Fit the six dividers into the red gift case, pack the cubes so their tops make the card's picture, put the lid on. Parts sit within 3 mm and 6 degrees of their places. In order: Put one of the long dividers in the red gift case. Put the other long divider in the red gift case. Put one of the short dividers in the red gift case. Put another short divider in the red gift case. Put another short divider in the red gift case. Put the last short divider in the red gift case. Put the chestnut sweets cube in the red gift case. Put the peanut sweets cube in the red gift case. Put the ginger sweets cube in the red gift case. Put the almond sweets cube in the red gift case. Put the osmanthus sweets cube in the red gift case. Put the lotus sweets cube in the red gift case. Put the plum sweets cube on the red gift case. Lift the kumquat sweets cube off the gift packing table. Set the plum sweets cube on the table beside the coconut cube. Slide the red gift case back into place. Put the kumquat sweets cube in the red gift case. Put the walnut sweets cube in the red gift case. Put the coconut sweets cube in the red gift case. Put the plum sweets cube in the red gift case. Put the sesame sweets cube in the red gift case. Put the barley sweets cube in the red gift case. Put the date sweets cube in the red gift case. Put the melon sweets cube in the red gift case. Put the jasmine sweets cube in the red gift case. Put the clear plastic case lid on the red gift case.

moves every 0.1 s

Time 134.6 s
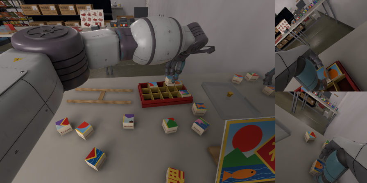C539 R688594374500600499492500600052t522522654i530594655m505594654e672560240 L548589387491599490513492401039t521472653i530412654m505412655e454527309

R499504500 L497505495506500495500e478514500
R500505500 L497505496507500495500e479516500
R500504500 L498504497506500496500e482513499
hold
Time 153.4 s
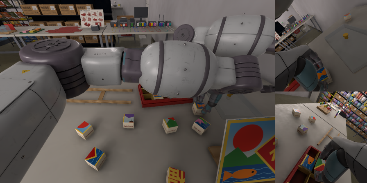C539 R524588368503600501401503485039t523527653i529586655m506587654e637523311 L573596340499600500490500401051t521478653i530406655m506406655e454533310

R502506505494500504500 L500504501e500510500
Le500507500
R500500500501500500500 L500500501
R499499500502500498500
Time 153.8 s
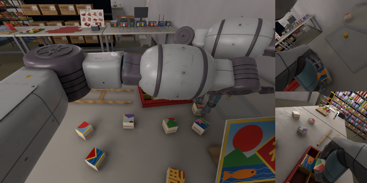C539 R524589368501600498401501485039t523527653i529587655m506587654e637524311 L573597340499600500490500401051t521478653i530406655m506406655e454536310

hold
hold
hold
Rt498512498i501492498
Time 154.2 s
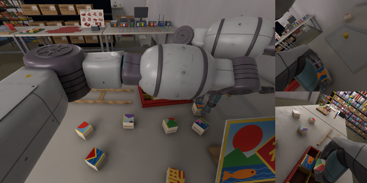C539 R524589368502600498401502485039t523527653i529587655m506587654e637524311 L573597340499600500490500401051t521478653i530406655m506406655e454536310

R500501501501500500500t499509499i500494499m500497499 Lt500498500i500502500m500501500
R500504501t500504500i500498500m500499500 L500501500t500494500i500505500m500505500
R500507500t501500500i499500500m500501500 Li500505500
R500509501i500501500 Li500505500m500505500
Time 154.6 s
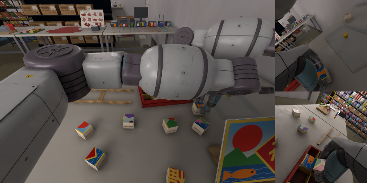C539 R524590368502600499401502485041t523526654i530587655m506587655e637524312 L573597340499600500490500401043t521473653i530410655m506410655e454536310

R500509501t499499500m500501500 L500501500t500501500i500505500m500505500
R500506501i500501500m500501500 Li500501500m499500500
Rt499497500i500503500m500503500 Lt500496499i500502499m500500499
Rt499495500i500507500m500506500 Lt501490499i500503499m500500499
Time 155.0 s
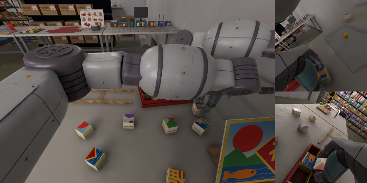C539 R524592369502600499401502485046t523524654i530590655m506590655e637525312 L573597340499600500490500401041t521474653i530412654m506411654e454536310

R500499500i500505500m500505500 L500499500t501488498i500506499m500503499
R500489500t499499500 L500489500t501490499
R502478500500501500500 L499476501i500507499m500504500e499484499
R516471503501503500500 L491463503500499501500m500504499
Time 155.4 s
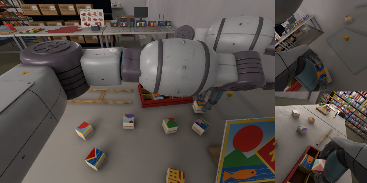C539 R525587369502600499401502486053t522521654i530594655m506594655e637524311 L572592340499600500490500401040t521472653i530412655m506412655e454534310

R534472508501506500500e520500480 L480457506499498501500
R552482513500509500500 L462469511498496502500t501490498
R562493517500510500500 L446485518497494503500e459490496
R568501519500511499500i500495499m500489498 L436496522496492504500e454494494
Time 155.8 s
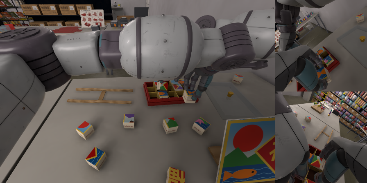C539 R545580374501600500400501497060t522522654i530599655m506604656e647525301 L556580345496600497496497400039t521472653i530412655m506412654e444527309

R570502519500512499500i500494499m500487498 L435499522496492504500e453495492
R571502518500512499500i500492499m500485497 L436500521496492504500e453496490
R571502518500512499500m500484497 L435500521496492504500e456497489
R571502518500512499500i498482499m500499500 L437500521496493504500e458498488
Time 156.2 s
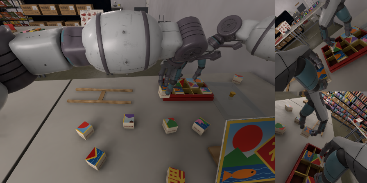C539 R571580380500600500401500513057t521522653i532608655m506589653e657529289 L529580353493599491508492401039t521472653i530412655m506412654e424526305

R571502518500512499500i498479498m500504501 L442503519497493504500e462501488
R571502519501512498500i497476497 L460510513498495503500e476504492
R571502519501512498500i497474497 L481517506e488507496
R572503518500512498500i498475496 L496515502
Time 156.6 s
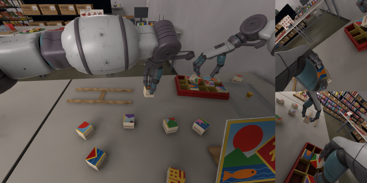C539 R598580387500600501404499528048t521522654i529587653m506594654e662533281 L515585358491599488513490401039t521472653i530412655m506412654e413528302

R571504518500512499500i499487498 L501508501
R566501518501512499500i501507502
R565499517501512499500i501513503
R566499517501511499500 L499499500
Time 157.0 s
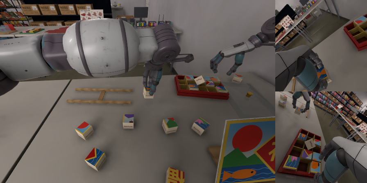C539 R624580394499600501410499543050t521522654i530591654m506594654e664535276 L515586358490599488513490401039t521472653i530412655m506412654e413528302

R566500517500511499500i500505501
R566500518500511499500
R565500518501512499500i500501500
R558506516501510499500
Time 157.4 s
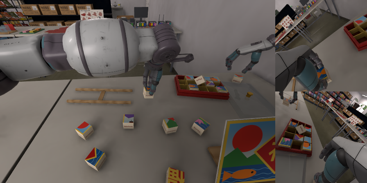C539 R650580400498600501418498557052t521522654i530594655m506594654e663534278 L514586358490599488513490401039t521472653i530412655m506412654e413528302

R548513513501508499500e495500511
R529519509500505499500e497502508
R513522504e499504503
R502515501e500502500
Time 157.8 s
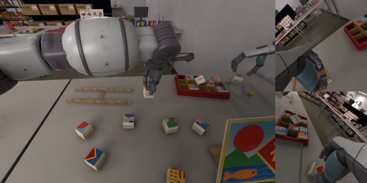C539 R661587403498600501421498561052t521522654i530594655m506594654e661533281 L515585357490599488513490401039t521472653i530412655m506412654e413528301

R500506500
hold
hold
hold
R499490500t500498500i500502500m500503500
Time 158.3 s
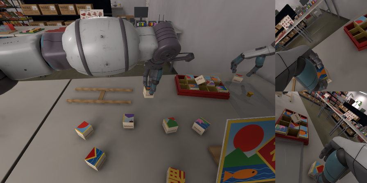C539 R661588403499600501421498561052t521522654i530594655m506594654e661533282 L515585357490599488513490401039t521472653i530412655m506412654e413528301

R496479498501501501500
R479477492501503508500m500502500
R463485485501505516500
R451493481502507521500
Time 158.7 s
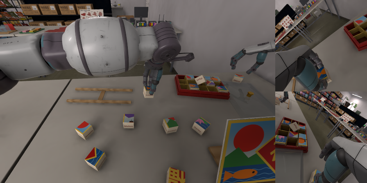C539 R655581401493600502423493563056t521520653i530596655m506596654e664535276 L515585357490599488513490401039t521472653i530412655m506412654e413528301

R446497480502508523500e518518461
R443499478502508524500e516517460
R443499478503508525500e514514461
R444501478503508525500e511517462
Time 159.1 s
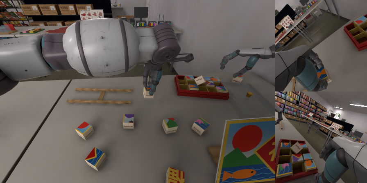C539 R632580394464593507436470570056t521520653i530596655m506596654e670543261 L514586358490599488513490401039t521472653i530412655m506412654e413529302

R444500478502508525500e509518465
R445500479502507524500e507517468
R449502480502507522500e505517472
R462506485502505517500e502519481
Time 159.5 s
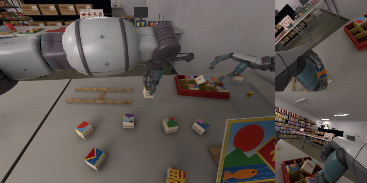C539 R607578385436575517459448575056t521520653i530596655m506596654e673548248 L515585357490599488513490401039t521472653i530412655m506412654e413528302

R477509491501503511500e500519488
R490508496
hold
R499501500500500501500
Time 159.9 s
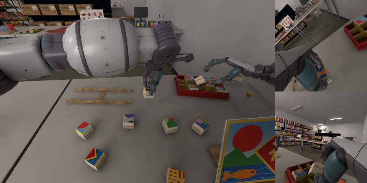C539 R600581383430568519466444576056t521520653i530596655m506596654e673554245 L514585358490599488513490401039t521472653i530412655m506412654e413528302

hold
hold
hold
R498502501
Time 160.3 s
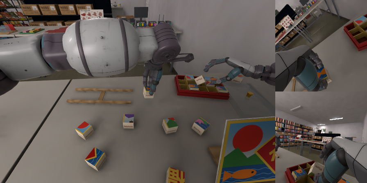C539 R600581383429568519467444576056t521520653i530596655m506596654e673554245 L514585358490599488513490401039t521472653i530412655m506412654e413528302

R496503501
R494504501499500500500
R495504501e499503503
R495504501e499504502
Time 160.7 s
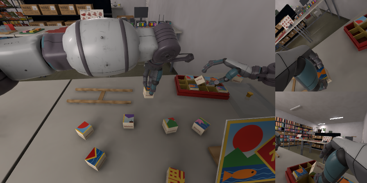C539 R598583383429568518467445576056t521520653i530596655m506596654e673554246 L514585358490599488513490401039t521472653i530412655m506412654e413528302

R496503501e499504502
R495504501e499503503
R495504501e499503503
R495504501e499504502
